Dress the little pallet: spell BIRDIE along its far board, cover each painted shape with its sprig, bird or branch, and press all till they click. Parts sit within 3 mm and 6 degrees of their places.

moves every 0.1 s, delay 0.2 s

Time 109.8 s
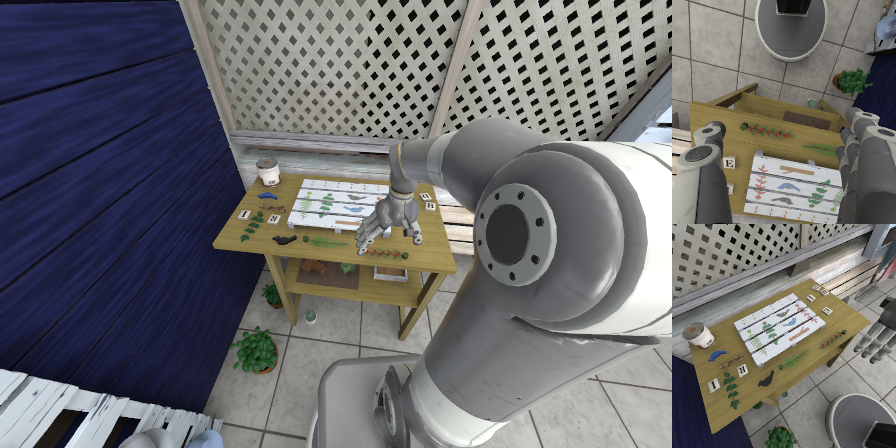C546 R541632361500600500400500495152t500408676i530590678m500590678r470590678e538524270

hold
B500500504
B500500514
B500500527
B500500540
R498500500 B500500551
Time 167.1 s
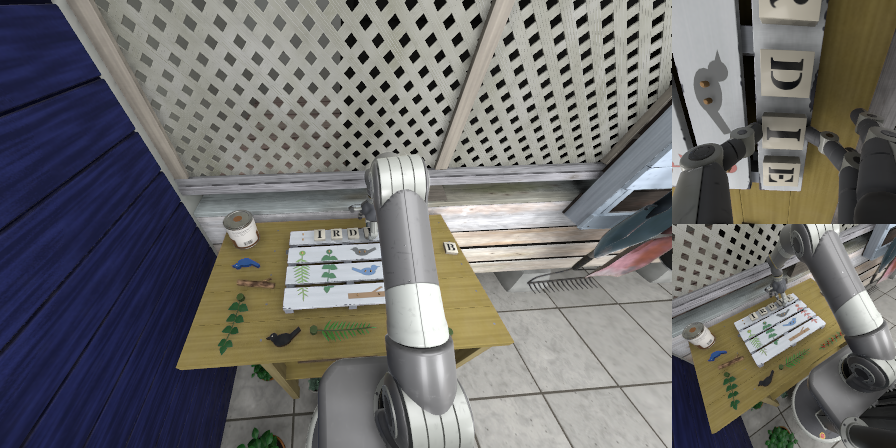C546 R539685421500600500494500600054t500460676i530595676m500537678r470597675e530563339

R500497500t500496500m500504500
R500491500t500495500i500514492m500504500r500512492
R500485501t500504500i500529481m500496500r500526482
R500486508t500505500m500495500
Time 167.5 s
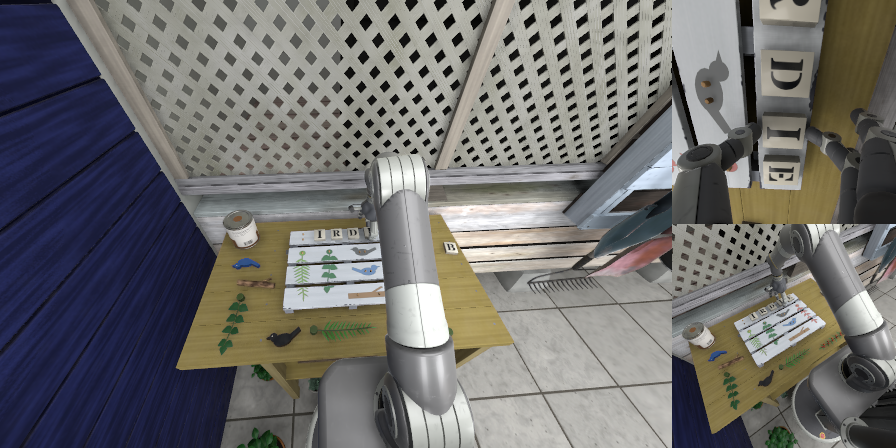C546 R539683421500600500494500600062t500456676i530597675m500541678r470600674e530562338

R500492515t500510500r500516488
R500499519t500505500m500495500
R500504518t500505500m500495500
R499508510t500502500m500497500
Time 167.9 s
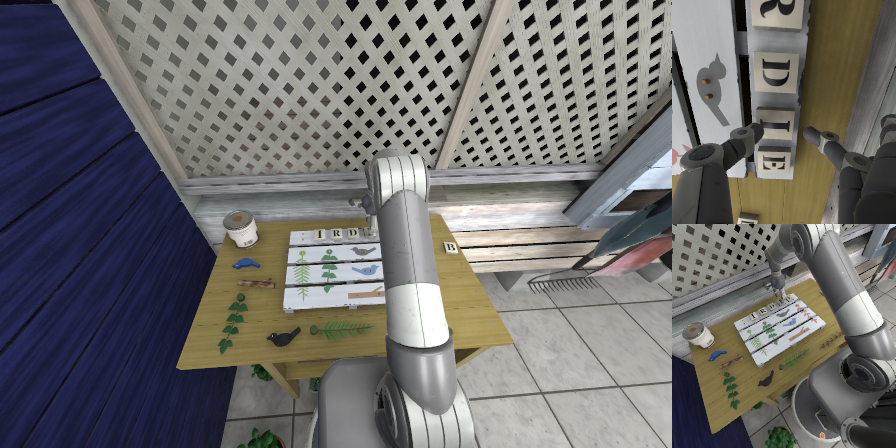C546 R538679427500600500494501600050t500463676i530624658m500536678r470624658e530565340

R500511503t500506499i500496503m500492499r500498502
R500512500t500502500i500501500m500498500r500500499
R500517500t500506499i500497502m500493498r500498502
R500517502t500501501i500503498m500502501r500502498
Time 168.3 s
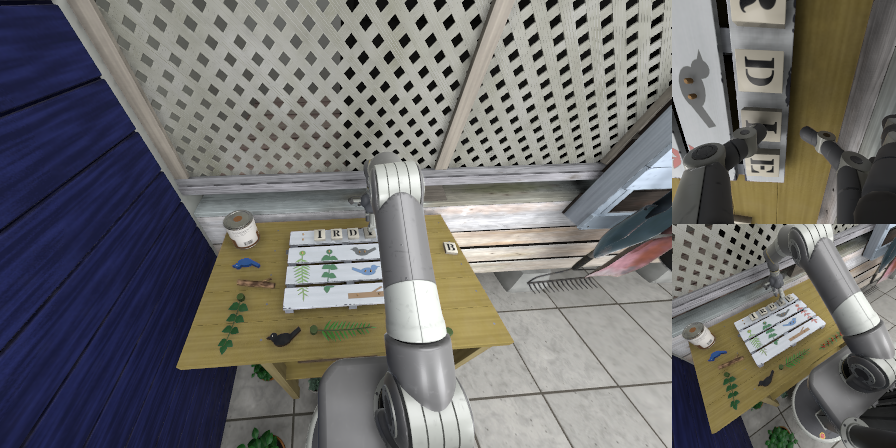C545 R538682430501600499494501600042t500465675i530622659m500530678r470623658e530569343

Rr500504496
Rm500504501r500503497
R500516501r500503497
R500513501t500502502r500504496
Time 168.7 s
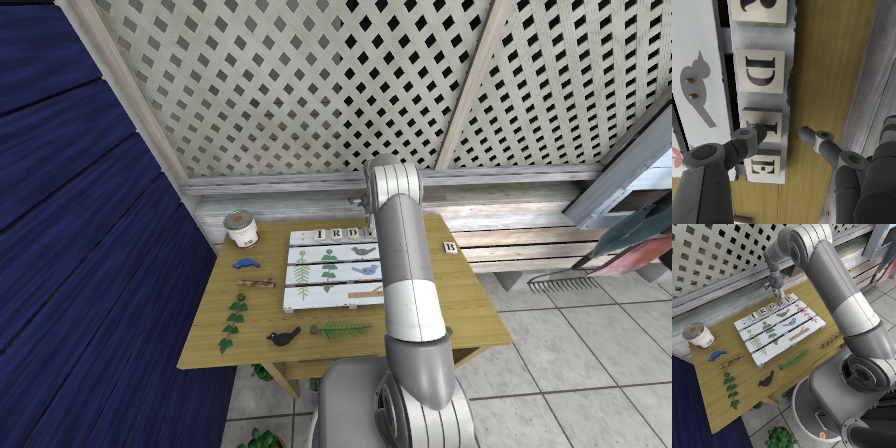C545 R538682431500600497494503600043t500465675i530625656m500531678r470622659e530571344

R500499500
R500482499t500496502m500506500
R501464499t500487501m500513500
R505453498t500488499
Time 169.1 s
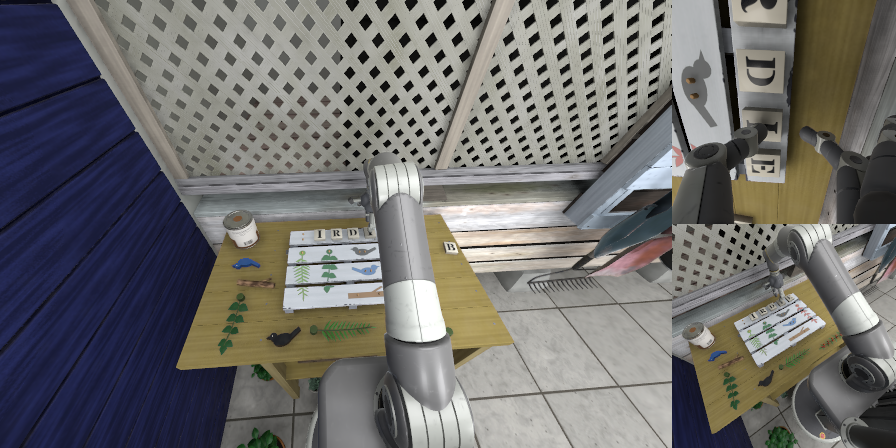C546 R538679429500600498494502600045t500465677i530625657m500533678r470622660e530567341

R516455496501501501500
R528458494500502500500
R538457491500502500500
R542456490500502500500t500499500
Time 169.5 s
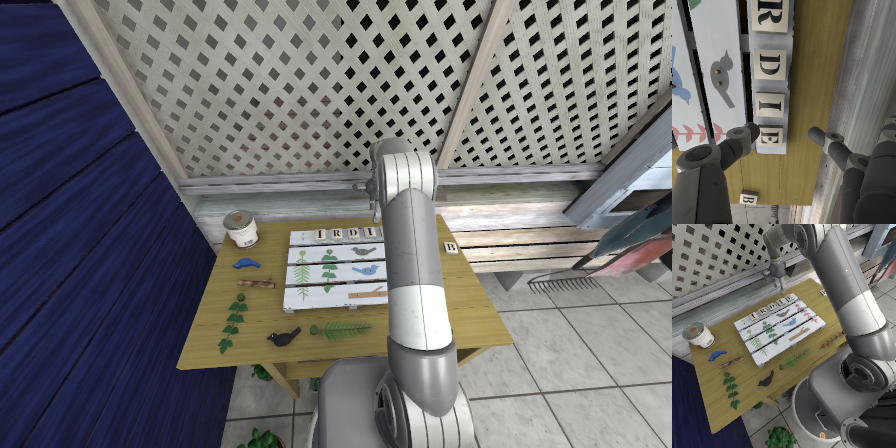C546 R545659428500600500495500600067t500454676i530625657m500544678r470622660e534558335

R545460489499503500500e514489490
R546467489499503500500
R545481490499502500500
R546493489499503500500
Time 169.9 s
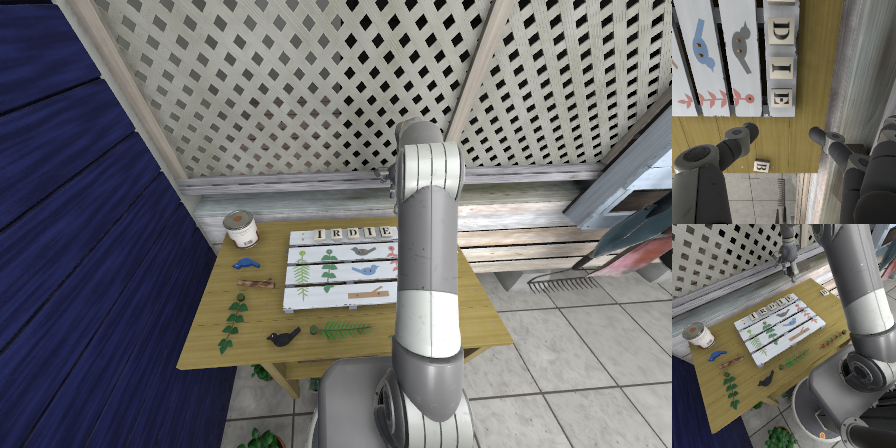C546 R565641423500600500499500600068t500453676i530625657m500545678r470622660e540552329

R546503489500503500500
R545510489500502500500
R545522489500502500500
R545535489500503500500
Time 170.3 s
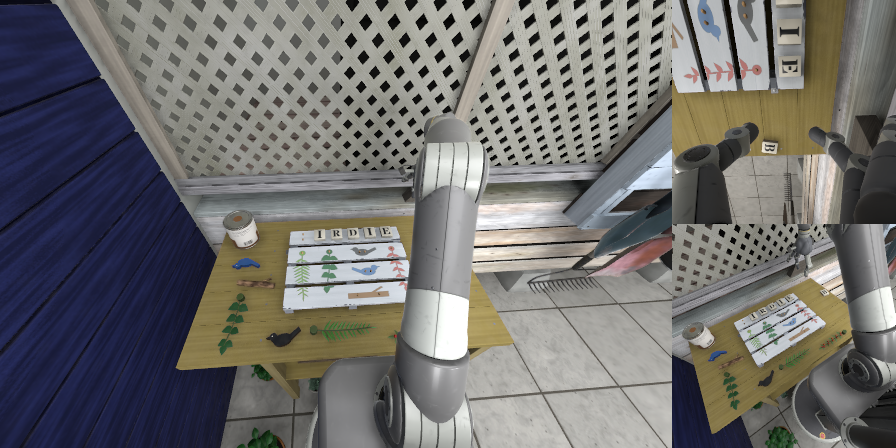C546 R585642418500600500503500600068t500453676i530625657m500545678r470622660e549552329

R545544489500503499500
R545548489500502499500
R545549489500502500500
R545549489501503500500
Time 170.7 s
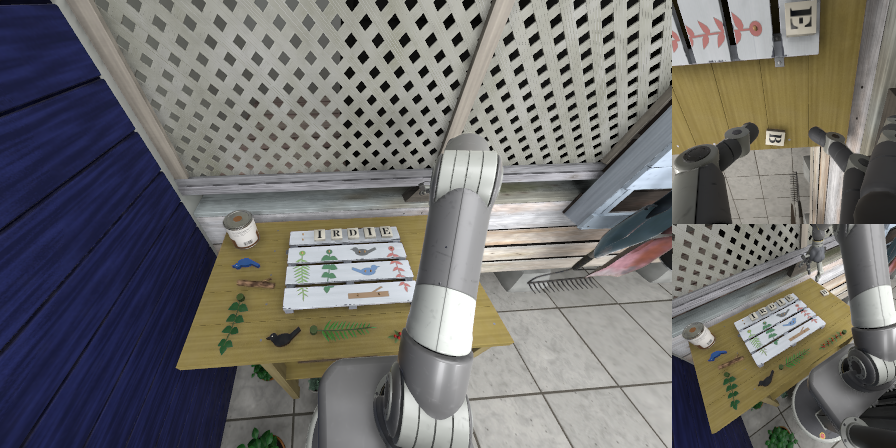C546 R606660413500600499507501600068t500453676i530625657m500545678r470622660e559559332

R544547489
R540542490500502499500
R530531493
R519519496501501499500
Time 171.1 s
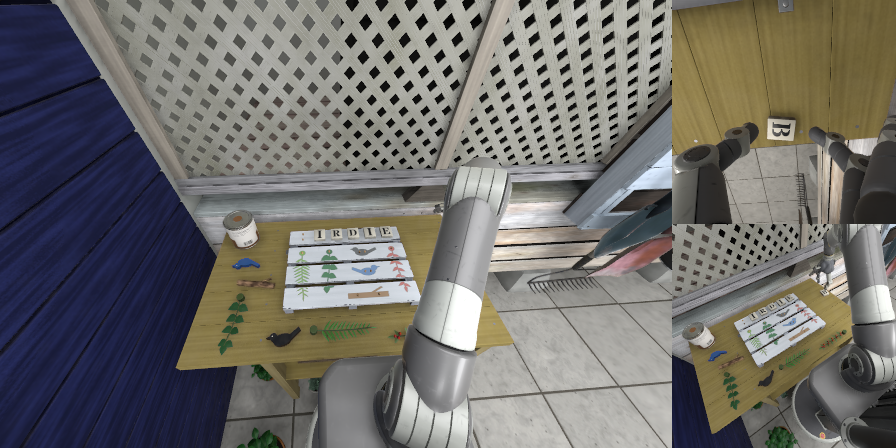C546 R625681408499600499510501599068t500453676i530625657m500545678r470622660e571571337

R508508498
hold
hold
hold
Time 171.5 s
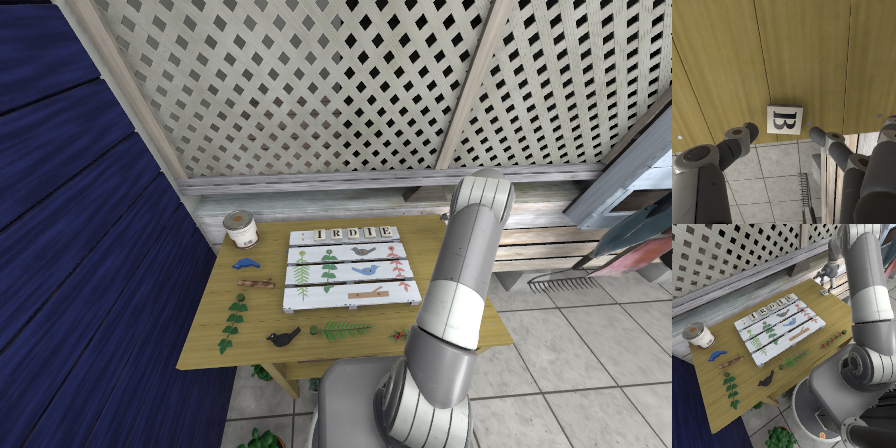C546 R630686407500600500511500599068t500453676i530625657m500545678r470622660e575574337

R501507500
R501515500
R500519500
R500519500t500504500m500496500r500503497
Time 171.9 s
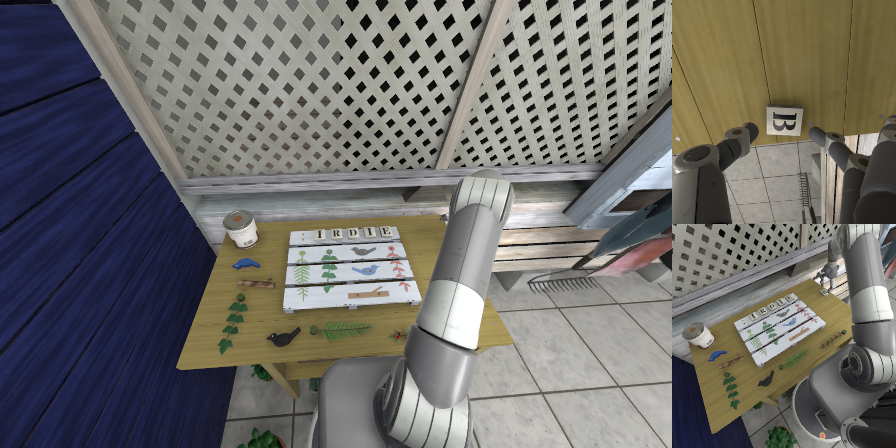C546 R630689407500600500511500599068t500453676i530625657m500545678r470622660e575576338

R500514500t500511500m500489500
R500509500t500503500i500499501m500495500r500502498
R500504500t500502500i500499500r500504497
Rt500501500m500498500
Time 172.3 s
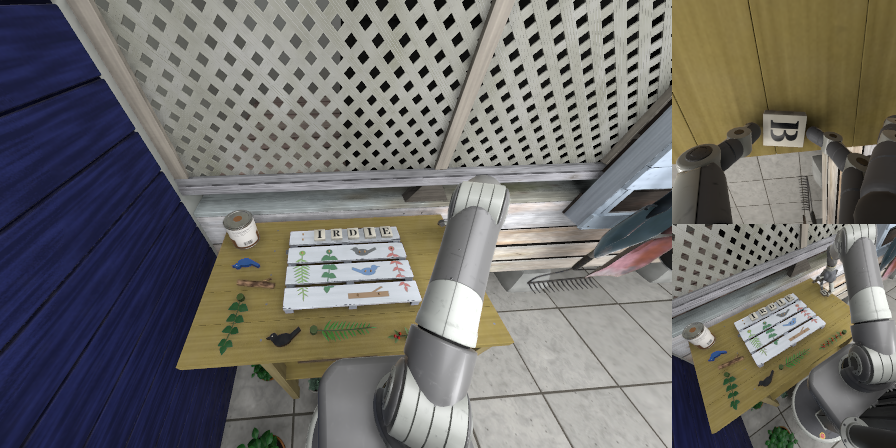C546 R630696407500600500511500599057t500459676i530625657m500538678r470621661e576579339

Rt500506499i500499501m500492499r500502498
Rt500510498i500497502m500486497r500496503
R500499500t500511498i500495504m500485497r500493506
R500497500i500491507r500492506
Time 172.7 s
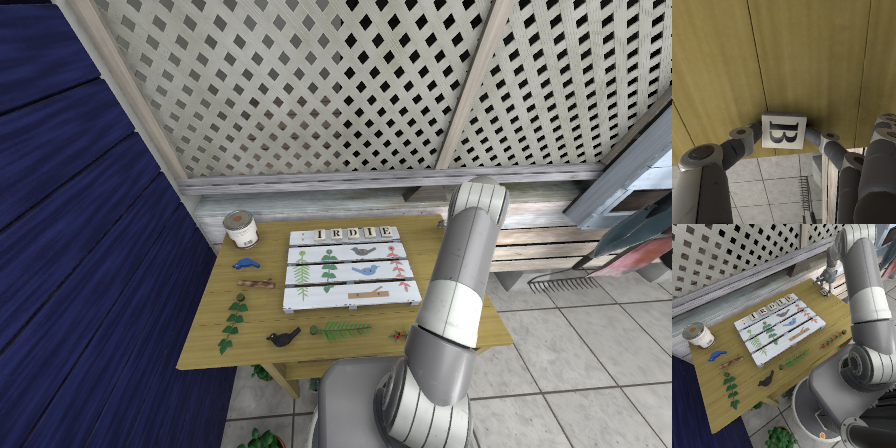C546 R630696407500600500511500599054t500460676i530621661m500537678r470622659e576579339

R500492500t500511498i500492506m500485497r500492506
R500486500i500492506r500492506
R499481500i500492505r500492505
R499480499r500492505
